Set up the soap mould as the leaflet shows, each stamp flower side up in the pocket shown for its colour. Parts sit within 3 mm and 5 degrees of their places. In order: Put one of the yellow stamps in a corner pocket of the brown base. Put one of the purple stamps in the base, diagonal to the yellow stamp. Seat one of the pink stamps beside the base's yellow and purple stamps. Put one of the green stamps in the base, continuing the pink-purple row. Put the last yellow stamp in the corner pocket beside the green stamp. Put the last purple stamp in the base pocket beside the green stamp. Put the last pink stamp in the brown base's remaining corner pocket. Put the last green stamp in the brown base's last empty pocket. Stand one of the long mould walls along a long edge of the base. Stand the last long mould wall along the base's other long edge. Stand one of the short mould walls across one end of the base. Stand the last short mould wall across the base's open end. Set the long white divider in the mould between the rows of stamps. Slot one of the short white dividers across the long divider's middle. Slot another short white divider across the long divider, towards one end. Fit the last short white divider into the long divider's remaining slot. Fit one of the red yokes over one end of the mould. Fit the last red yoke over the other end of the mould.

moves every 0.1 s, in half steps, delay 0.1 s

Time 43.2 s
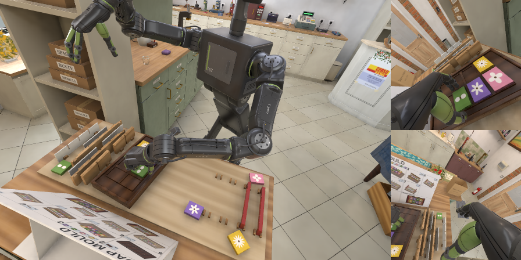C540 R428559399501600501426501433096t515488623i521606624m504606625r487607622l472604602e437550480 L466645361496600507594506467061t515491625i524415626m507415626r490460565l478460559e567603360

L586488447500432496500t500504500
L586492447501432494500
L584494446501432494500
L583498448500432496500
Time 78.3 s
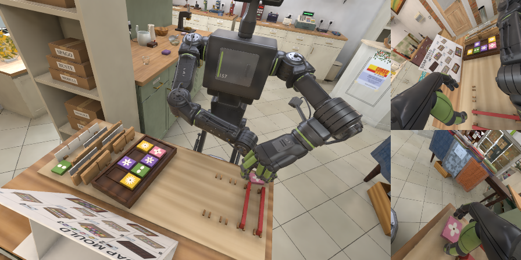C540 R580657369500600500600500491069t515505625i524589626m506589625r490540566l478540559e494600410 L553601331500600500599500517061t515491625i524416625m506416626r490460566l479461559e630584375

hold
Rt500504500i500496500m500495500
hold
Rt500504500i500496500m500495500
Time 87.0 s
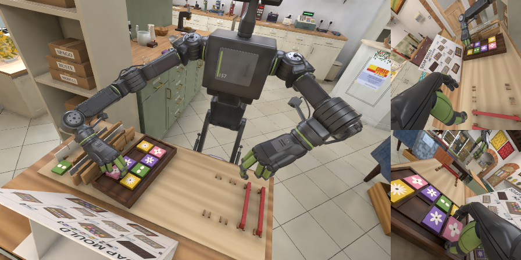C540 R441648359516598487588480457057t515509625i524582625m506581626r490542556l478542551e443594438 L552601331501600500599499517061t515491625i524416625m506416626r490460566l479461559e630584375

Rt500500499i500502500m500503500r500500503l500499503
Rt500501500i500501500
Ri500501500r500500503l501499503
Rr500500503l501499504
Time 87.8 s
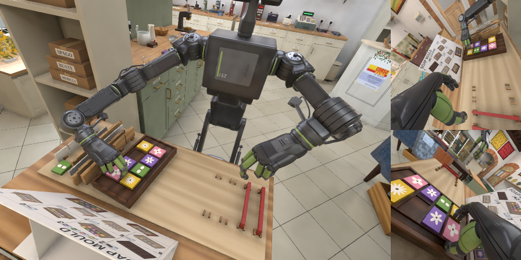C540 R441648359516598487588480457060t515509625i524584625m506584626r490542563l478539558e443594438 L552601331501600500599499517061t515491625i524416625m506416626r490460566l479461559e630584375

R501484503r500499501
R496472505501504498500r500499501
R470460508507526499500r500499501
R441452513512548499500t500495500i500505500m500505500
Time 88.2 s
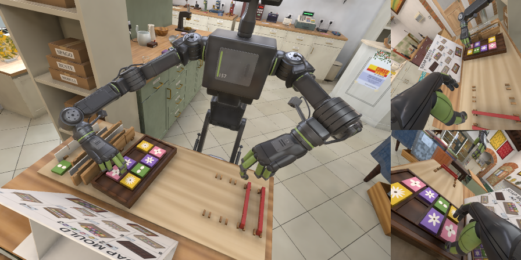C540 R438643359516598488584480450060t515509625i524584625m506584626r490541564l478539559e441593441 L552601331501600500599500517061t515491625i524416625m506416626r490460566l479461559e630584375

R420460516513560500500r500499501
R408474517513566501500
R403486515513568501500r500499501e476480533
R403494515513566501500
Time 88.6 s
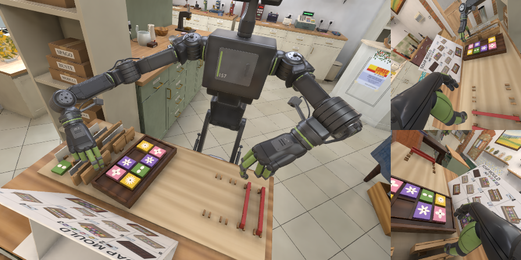C540 R419638362511599492552487415069t515505625i524589625m506589626r490540565l478539559e434589451 L552601331501600500599499517061t515491625i524416625m506416626r490460566l479461559e630584375

R403500515512566503500
R405508516511566505500
R407518516510568507500
R412530514508566506500
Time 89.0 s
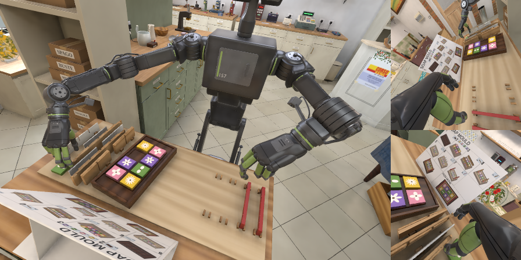C540 R397640365505600497505496400069t515504625i524589625m506589626r490540566l478539559e432587453 L552601331501600500599499517061t515491625i524416625m506416626r490460566l479461559e630584375

R433540511506556507500
R460542506506544507500
R483534503504528506500
R497518501501516503500
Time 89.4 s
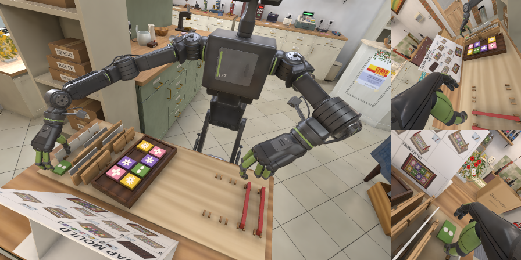C540 R386648367501600499472500404069t515504625i524589625m506589626r490540566l478539559e433588452 L552601331501600500599499517061t515491625i524416625m506416626r490460566l479461559e630584375

R502506501501506503500
R504500502
hold
hold
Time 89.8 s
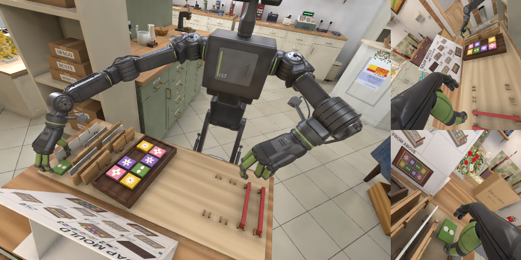C540 R386650366500600500469500405069t515504625i524589625m506589626r490540566l478539559e433589452 L552601331501600500599499517061t515491625i524416625m506416626r490460566l479461559e630584375

R504518502
R504538502
R504538500
R504522500500500500500t500505500i500495500m500495500
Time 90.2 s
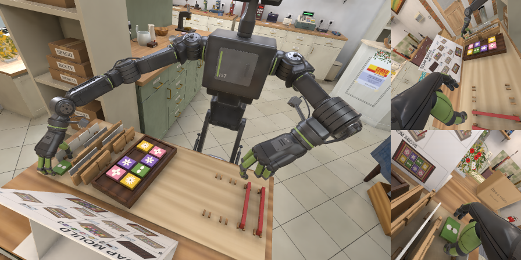C540 R386656366500600500470500405069t515504625i524589625m506589626r490540566l478539559e435591449 L552601331501600500599499517061t515491625i524416625m506416626r490460566l479461559e630584375

R504510502
R503500503i500495500m500495500
Rt500504500i500495500m500495500
Rt500504500i500495500m500495500
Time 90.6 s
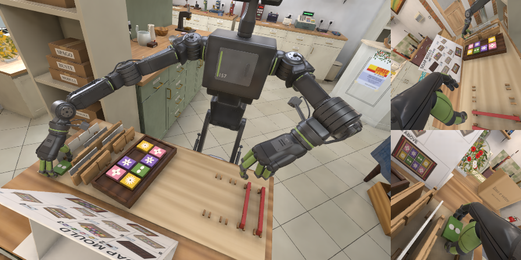C540 R386657366500600500470500405059t515509625i524583625m506584626r490540566l478539559e436592448 L552601331501600500599499517061t515491625i524416625m506416626r490460566l479461559e630584375

Rt500504500i500495500m500495500
Rt500504500i500495500m500495500
Rt500499500i500501500m500495500
Ri500501500m500498500
Rt500505500i500498500
Rt500510499i500495500m500497499r500501498l501500498
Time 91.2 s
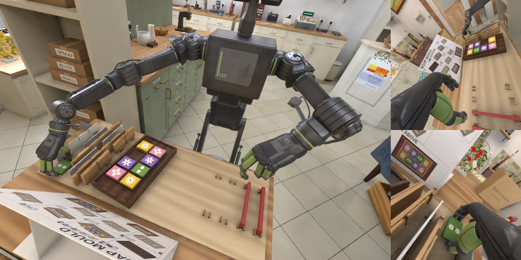C540 R386657366500600500470500405053t515512625i524579625m506580626r490540565l478539559e436592448 L552601331501600500599499517061t515491625i524416625m506416626r490460566l479461559e630584375

Rt500514499i499493500m500495499r500500497
R503496503t501512499r500500497l501501497
R503486503t501512499i499493499m500493499r500500497
R505470503500498500500r500500497l501500498
R507442503500490500500r500500497l500500498
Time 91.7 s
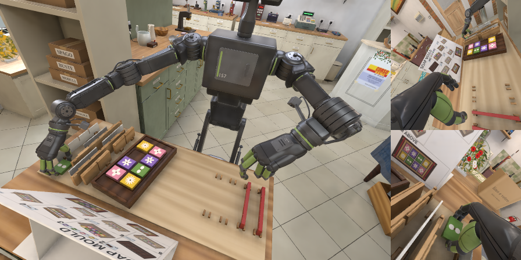C540 R386655367500600500470500405051t515512625i524579625m506579625r490540562l479540556e435591450 L552601331501600500599499517061t515491625i524416625m506416626r490460566l479461559e630584375

R517424506500480500500e479466517
R541420512500466500500r500501497l500500498
R569432518500454500500
R587450522500448500500r500501497l500501498
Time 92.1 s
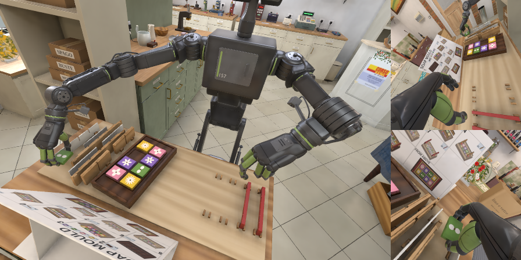C540 R394640369500600500493500400051t515512625i524578625m506579625r490541558l479540553e430585458 L552601331501600500599499517061t515491625i524416625m506416626r490460566l479461559e630584375

R595466524501446498500
R598478526499446497500
R601486525499446497500r500501499l500501499
R601492525499446493500
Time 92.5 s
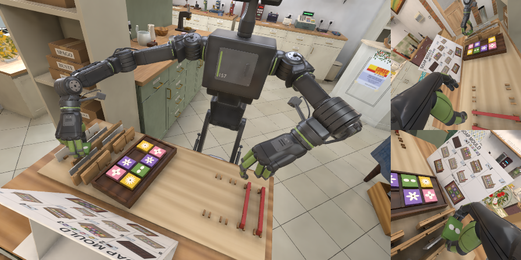C540 R414635374500600500532500405051t515512625i524578625m506579625r490541557l478541552e427585467 L552601331501600500599499517061t515491625i524416625m506416626r490460566l479461559e630584375

R601498525500446487500
R598504526497446483500e503512497
R598508526496446480500e505514494
R598512526494446480500
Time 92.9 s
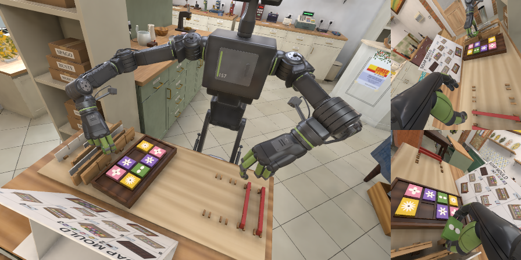C540 R435636380510599500566493425051t515512625i524578625m506579625r490542556l478542551e428587468 L552601331501600500599499517061t515491625i524416625m506416626r490460566l479461559e630584375

R595516524493448481500
R581522520491456485500
R561524515492466488500
R538518509495478491500
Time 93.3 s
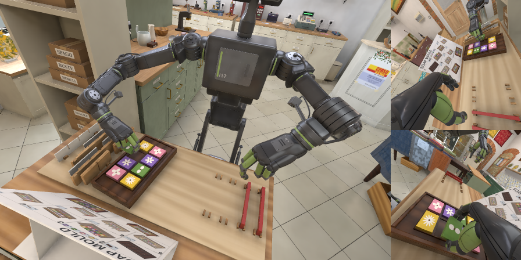C540 R452641384522598500585481451051t515512625i524578625m506579625r490542556l478542551e430593466 L552601331501600500599499517061t515491625i524416625m506416626r490460566l479461559e630584375

R517512506498488495500
hold
hold
hold
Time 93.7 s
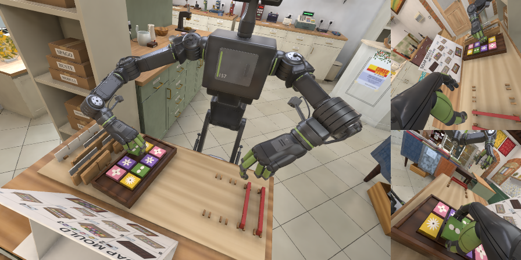C540 R454643384524597500587479456051t515512625i524578625m506579625r490542556l478542551e431594465 L552601331501600500599499517061t515491625i524416625m506416626r490460566l479461559e630584375

R504508502504500502500
R504518502506498505500
R504520502
R502514501
R499508502497502501500
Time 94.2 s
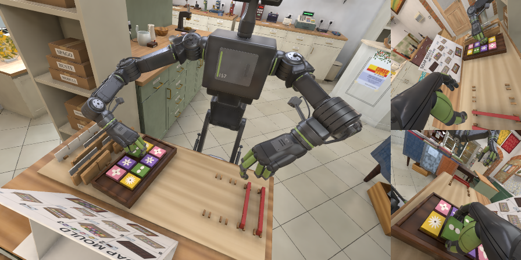C540 R454646385522598503588482456051t515512625i524578625m506579625r490542556l478542551e431595464 L552601331501600500599499517061t515491625i524416625m506416626r490460566l479461559e630584375

R497502503497502503500
R498500504494500504500
R501500503492500503500t501509499i500495499m500495499r499501500
Rt500503500i500498500m500498500r500501500
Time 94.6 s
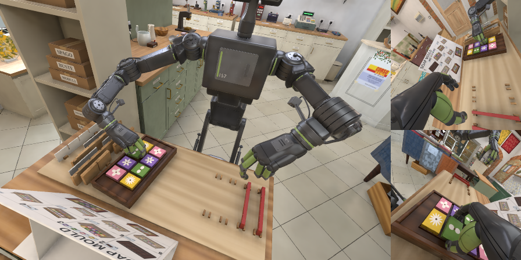C540 R453648385520598500588482456051t515512625i524579625m506579625r490542556l478542551e431596466 L552601331501600500599499517061t515491625i524416625m506416626r490460566l479461559e630584375

Rt500499500i500501500m500501500r500499500
R502498501t500497500i500503500m500503500r500499500
Rt500496500i500504500m500504500
hold
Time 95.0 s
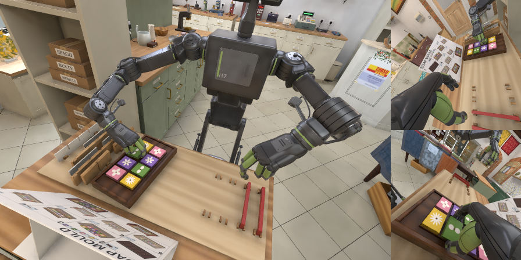C540 R453648384520598499588481456056t515510624i524581625m507581626r490542556l478542551e431596466 L552601331501600500599499517061t515491625i524416625m506416626r490460566l479461559e630584375

Rt500499500i500503500m500503500r500500501l500500501
Rr500500502l500499502
hold
Rt500501500r500499504l501498503
Rr500499504l501498503
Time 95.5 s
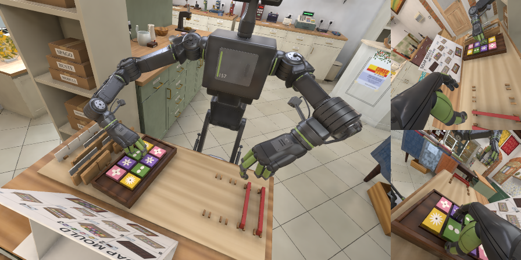C540 R454648385520598499588481456061t515508624i524584625m507584626r490541558l478541553e431596466 L552601331501600500599499517061t515491625i524416625m506416626r490460566l479461559e630584375

Rr500500504l500500502
Rr500500504l500500502
R501494503
R501486503l500500502
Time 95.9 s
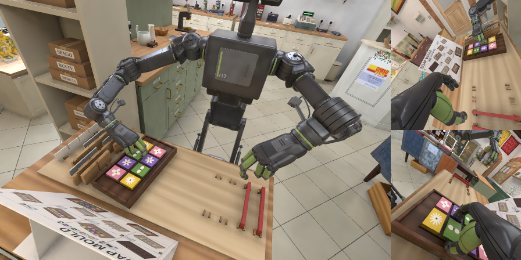C540 R453648385520598499588481456060t515509625i524584625m507585626r490541564l478540556e431596466 L552601331501600500599499517061t515491625i524416625m506416626r490460566l479461559e630584375

R499476502502506501500r500500502
R491472505505528503500l500500502
R481474507509550504500t500506500i500494500m500494500l501499502e482468549
R473480510512562503500t500512500i500488500m500488500
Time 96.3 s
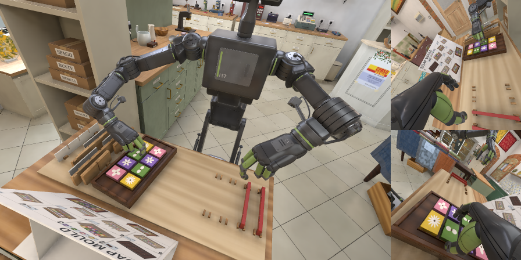C540 R452643385519598499581484444060t515509625i524584625m507584626r490541566l478540558e428591472 L552601331501600500599499517061t515491625i524416625m506416626r490460566l479461559e630584375

R471484511512568503500i500488500m500488500
R469490510512568503500t500511500i500488500m500487500
R467490509510568502500t500509500i500495500m500494500
R467492509510568502500t500503500i500495500m500495500
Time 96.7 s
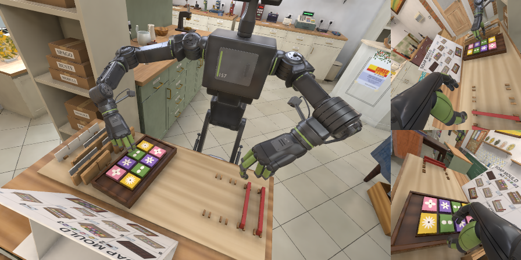C540 R445641387515599499545492411032t515522625i524569625m507569626r490541566l479539560e426584483 L552601331501600500599499517061t515491625i524416625m506416626r490460566l479461559e630584375

R469492510509570504500t500504500
R469492510509570504500t500503499i499497500m500496499r500500499
R469494510507568503500t500501500i500499500m500499500r500499500
R467494509507570503500t500501500
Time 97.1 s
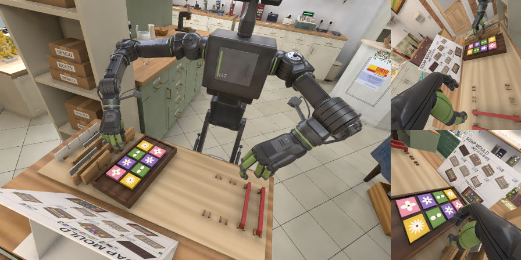C540 R437640389512599499496500400023t515527624i523566625m507565625r490541566l479539559e425579488 L552601331501600500599499517061t515491625i524416625m506416626r490460566l479461559e630584375

R466494511509570504500m500501500
R467494509507570503500
R467496509506570505500
R467498509506570505500r500501500
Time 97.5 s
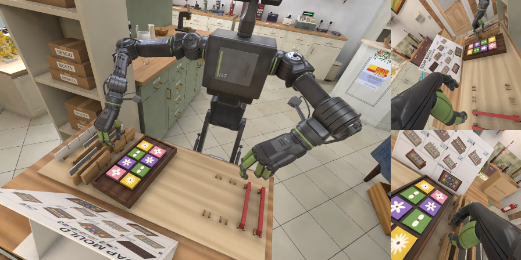C540 R430639390510600499447505415023t515528625i524566625m507566625r490540566l479539560e425580487 L552601331501600500599499517061t515491625i524416625m506416626r490460566l479461559e630584375

R467496509505570504500
R467496509505570504500e503518460
R467498509507570503500e505518452
R469500510507570503500
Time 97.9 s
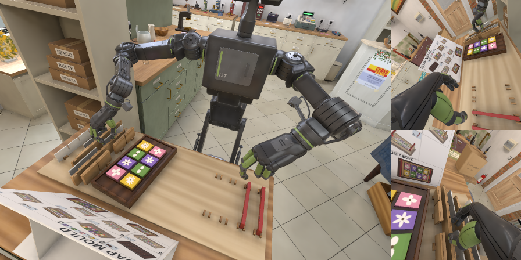C540 R422639392506600499412505453023t515528625i524566625m507566625r490540566l479539560e426584479 L552601331501600500599499517061t515491625i524416625m506416626r490460566l479461559e630584375

R468500512505570504500
R468500512503568503500
R469502510503566503500
R474502508503558503500
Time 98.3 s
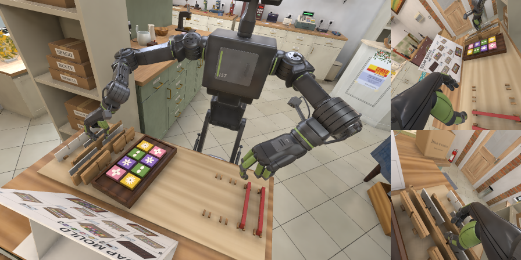C540 R414640394503600499400503502023t515528625i524566625m507566625r490541566l479539560e428589469 L552601331501600500599499517061t515491625i524416625m506416626r490460566l479461559e630584375

R481502507503546503500
R489502506501530503500
R496500505501516503500
hold
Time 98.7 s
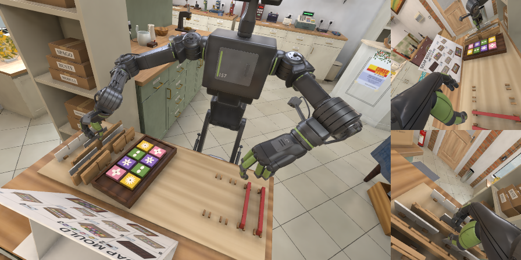C540 R410641395501600500405501531023t515528625i524566625m507566625r490541566l479539560e430591464 L552601331501600500599499517061t515491625i524416625m506416626r490460566l479461559e630584375

R502498501500502500500
hold
hold
R502512501
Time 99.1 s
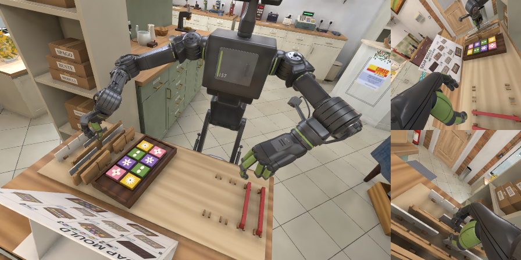C540 R410641395501600500406501533023t515528625i524566625m507566625r490541566l479539560e430591464 L552601331501600500599499517061t515491625i524416625m506416626r490460566l479461559e630584375

R502526501
R501530503502500501500
R502522501
R502516501e501500494
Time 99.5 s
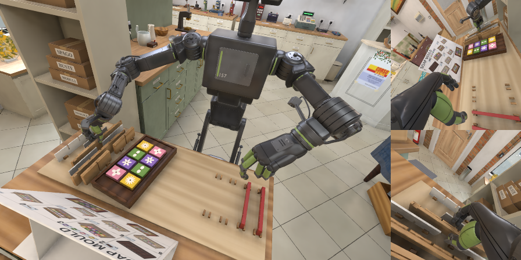C540 R409646395500600501406500533023t515528625i524566625m507566625r490541566l479539560e431594463 L552601331501600500599499517061t515491625i524416625m506416626r490460566l479461559e630584375

R502510501
R501502503
hold
Rt500505500i500495500m500495500
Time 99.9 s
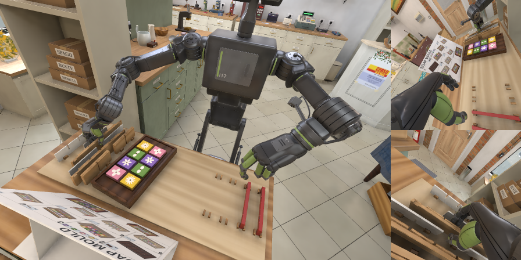C540 R409648395500600501406500533023t515528625i524566625m507566625r490541566l479539560e431593463 L552601331501600500599499517061t515491625i524416625m506416626r490460566l479461559e630584375

hold
Rt500505500i500494500m500495500
Rt500505500i500494500m500495500
Rt500505500
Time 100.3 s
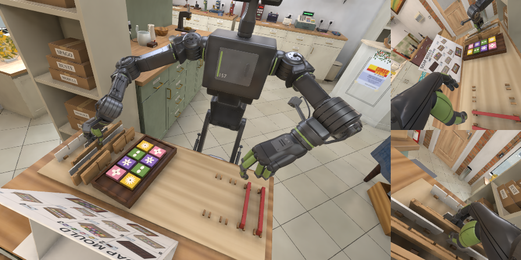C540 R409648395500600501406500533012t515533625i524560626m507560625r490541566l479539560e431593463 L552601331501600500599499517061t515491625i524416625m506416626r490460566l479461559e630584375

Rt500505498i499497499m500498499
Rt501514495i498494497m499495497r500500497l500501498
Rt502519492i498492496m499493496l501500497
Rr500500497l501500497
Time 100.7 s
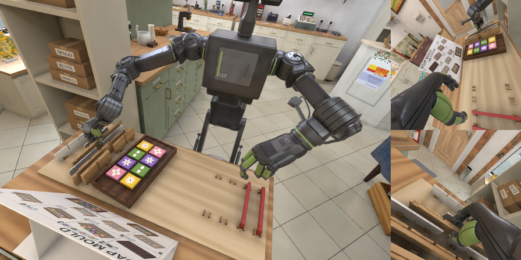C540 R409648395500600501406500533007t515535624i523558625m506558625r490541565l479539558e431593463 L552601331501600500599499517061t515491625i524416625m506416626r490460566l479461559e630584375

R502492501t502520492i498490496m499491496r500500497l501500497
R502486501i498489496
R502478501t502520492i498488496m500490495r500500497l500500498
R503472503r500500497l500500498
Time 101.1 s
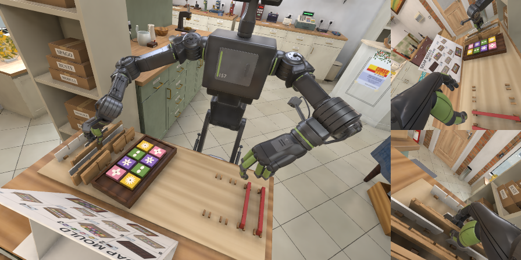C540 R410647395500600501406500533006t515536623i523558625m506558625r491540561l479539555e431593463 L552601331501600500599499517061t515491625i524416625m506416626r490460566l479461559e630584375

R503468503l500500498
R502470501i498489496r499501497l500501498
R502476501
R502484501
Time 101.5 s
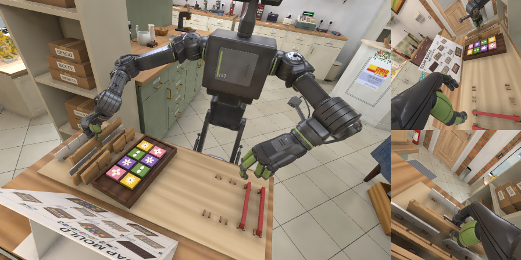C540 R410641395500600501406500533006t515536624i523558625m507558624r490541558l479540553e430591463 L552601331501600500599499517061t515491625i524416625m506416626r490460566l479461559e630584375

Rt503519493i499490496m498491496r500501499l500501499
hold
hold
R503484503t502518493i498491497m500491496r500501499l500501499
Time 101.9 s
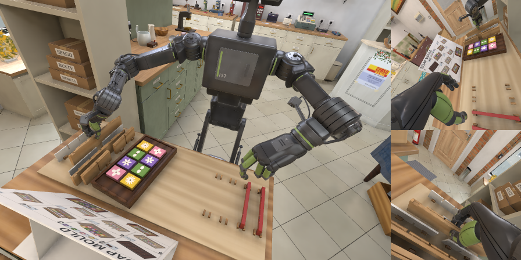C540 R410640395500600501406500533006t515536624i524557625m506558625r490542557l478541551e430591463 L552601331501600500599499517061t515491625i524416625m506416626r490460566l479461559e630584375

R504468502
R513450495r500501499
R530442487
R560454470500504500500e507478457
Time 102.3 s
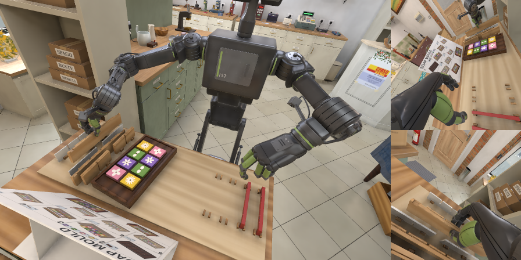C540 R411633394500600500406500533007t515536624i524558625m506558625r490543556l478542551e430589461 L552601331501600500599499517061t515491625i524416625m506416626r490460566l479461559e630584375

R584474457500506500500t502517494e509454438
R595486451500506500500e514440427
R595488451500506500500e523444422
R594492453499506497500e532458422
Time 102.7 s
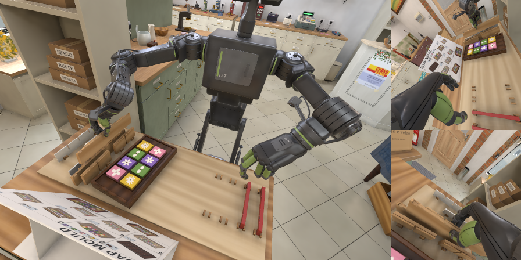C540 R428628385500600500407500537007t515536624i524557625m506558625r490543556l478542551e433578447 L552601331501600500599499517061t515491625i524416625m506416626r490460566l479461559e630584375

R593494455497506492500e536476431
R592498454494506484500t502516494i498492497m499492496e535474439
R592502454491506476500e534470445
R589504455491506472500e533470453
